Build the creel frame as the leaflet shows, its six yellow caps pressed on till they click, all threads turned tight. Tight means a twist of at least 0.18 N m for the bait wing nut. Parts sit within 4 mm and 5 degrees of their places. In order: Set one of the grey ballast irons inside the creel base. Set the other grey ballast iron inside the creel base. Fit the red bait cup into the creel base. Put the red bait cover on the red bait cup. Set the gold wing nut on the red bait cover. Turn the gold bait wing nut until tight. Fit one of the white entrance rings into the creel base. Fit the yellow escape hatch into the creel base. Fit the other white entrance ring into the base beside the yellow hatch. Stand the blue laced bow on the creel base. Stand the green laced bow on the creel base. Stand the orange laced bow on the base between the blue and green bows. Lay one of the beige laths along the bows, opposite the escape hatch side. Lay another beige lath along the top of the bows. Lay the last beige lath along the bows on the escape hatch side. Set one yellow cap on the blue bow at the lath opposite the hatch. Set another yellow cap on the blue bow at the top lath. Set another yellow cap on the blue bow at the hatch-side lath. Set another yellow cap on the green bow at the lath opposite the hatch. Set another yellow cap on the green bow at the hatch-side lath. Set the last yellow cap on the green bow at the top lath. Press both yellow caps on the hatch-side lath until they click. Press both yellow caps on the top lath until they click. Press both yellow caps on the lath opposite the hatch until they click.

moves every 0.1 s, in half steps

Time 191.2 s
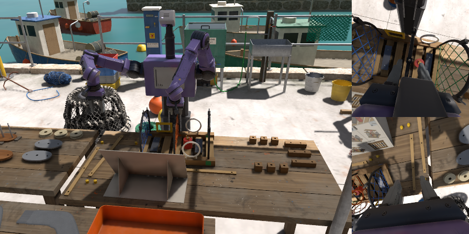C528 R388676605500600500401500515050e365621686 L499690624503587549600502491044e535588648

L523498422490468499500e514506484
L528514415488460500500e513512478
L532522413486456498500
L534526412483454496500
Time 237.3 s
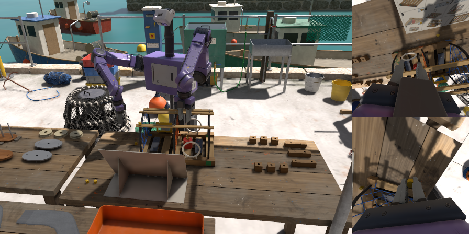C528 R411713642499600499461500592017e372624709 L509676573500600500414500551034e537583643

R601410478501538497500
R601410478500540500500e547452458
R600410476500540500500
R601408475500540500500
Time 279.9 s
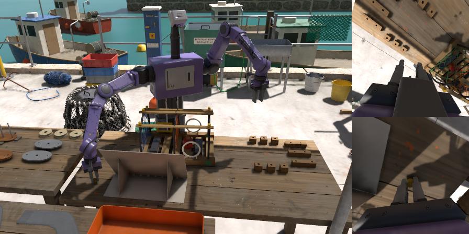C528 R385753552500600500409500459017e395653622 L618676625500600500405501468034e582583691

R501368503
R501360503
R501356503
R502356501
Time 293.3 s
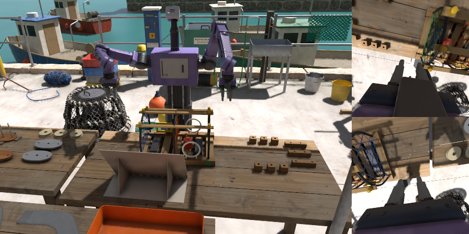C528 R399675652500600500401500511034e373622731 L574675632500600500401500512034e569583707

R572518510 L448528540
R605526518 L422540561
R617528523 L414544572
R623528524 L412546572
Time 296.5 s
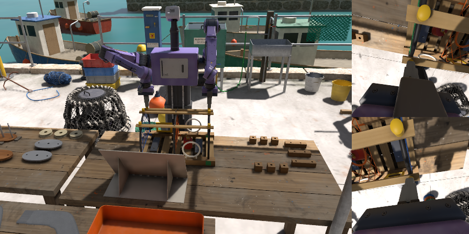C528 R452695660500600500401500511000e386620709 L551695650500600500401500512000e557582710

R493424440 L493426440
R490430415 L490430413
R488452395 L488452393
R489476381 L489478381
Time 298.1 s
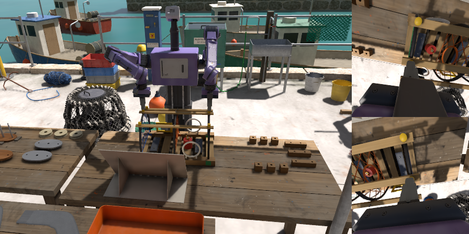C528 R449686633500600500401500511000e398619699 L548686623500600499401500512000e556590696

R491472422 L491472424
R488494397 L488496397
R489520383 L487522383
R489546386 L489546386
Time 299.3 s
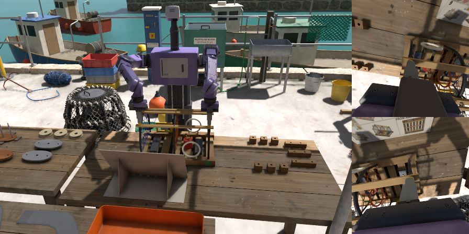C528 R446695607500600498401500511000e418631685 L545695596500600498401500512000e554614675

R502528500 L502530500
R500502500 L502504500
R500478500 L500478500
R500472500 L500474502
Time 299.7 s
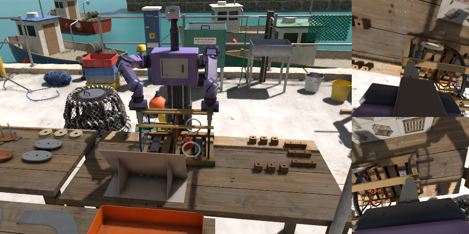C528 R446695606500600499401500511000e418631685 L545695596500600499401500512000e554614675

L500472502
hold
R500494504
hold
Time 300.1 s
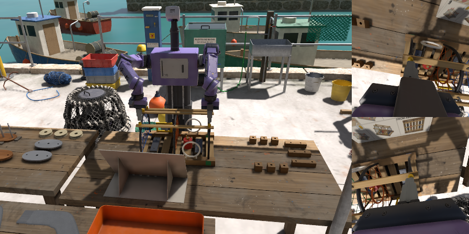C528 R446691607500600500401500511000e418629685 L545691597500600500401500512000e554612676

hold
hold
hold
R500498504
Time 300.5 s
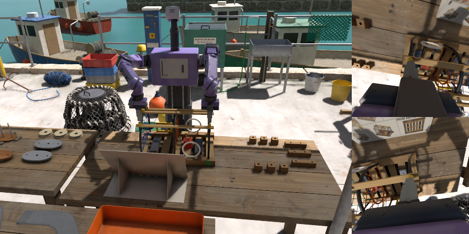C528 R446692606500600500401500511000e418629685 L545691596500600500401500512000e554612676

R500498504
hold
hold
R489478511500500500540 L510478515500500500540
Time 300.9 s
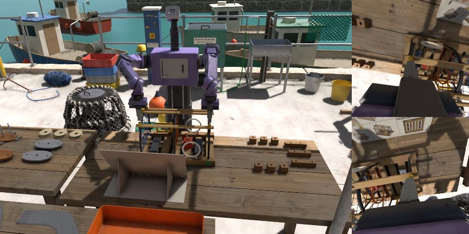C528 R446691607500600500401500511000e418629685 L545691596500600500401500512000e554612676

R475458525500500500540 L524454534500500500540
R449450550500500500540 L549442563500500500540
R428460575500500500520 L568448589500500500521
R413470588 L580460606
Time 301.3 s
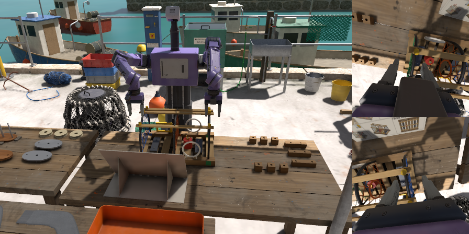C528 R440685613500600500401500511060e409623691 L551684604500600500401500512060e558602683

R408476593 L585466611
R406478593 L585468611
R406480593 L587470607
R406480595 L577472598
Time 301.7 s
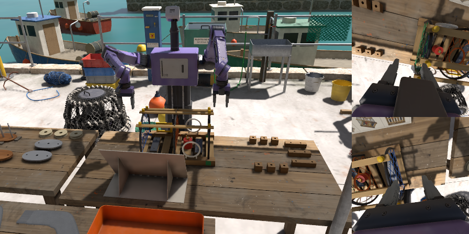C528 R424681627500600499401500511060e391619705 L565679622500600499401500512060e565588698

R406478595 L564476581
R406478593 L540484554
R408480591
R416484580 L507500507
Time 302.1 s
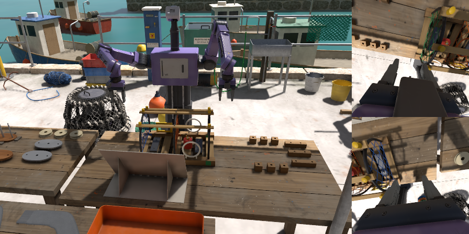C528 R409677643500600499401500511060e378619721 L573675633500600499401500512060e570583708

R431488566502500500500
R455492543
hold
hold
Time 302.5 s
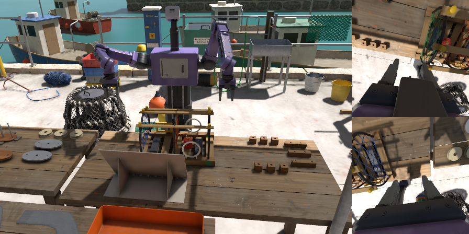C528 R400676652500600499401501511060e373622731 L573675633500600500401500512060e570583708

hold
R500500500
hold
hold
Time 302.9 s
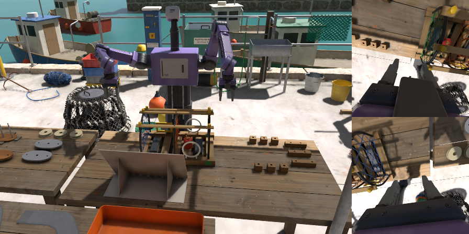C528 R400676652500600500401500511060e373622731 L573676632500600500401500512060e570583708

hold
hold
hold
hold
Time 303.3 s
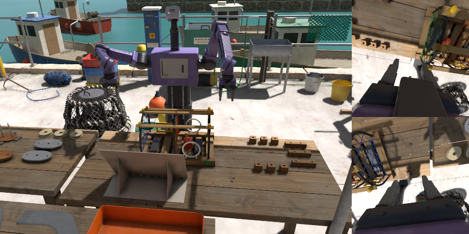C528 R400676652500600500401500511060e373622731 L573676632500600500401500512060e570583708

hold
hold
hold
hold
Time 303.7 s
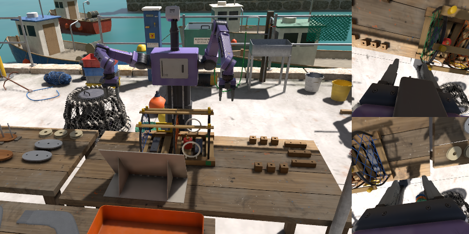C528 R400676652500600500401500511060e373622731 L573676632500600500401500512060e570583708

done
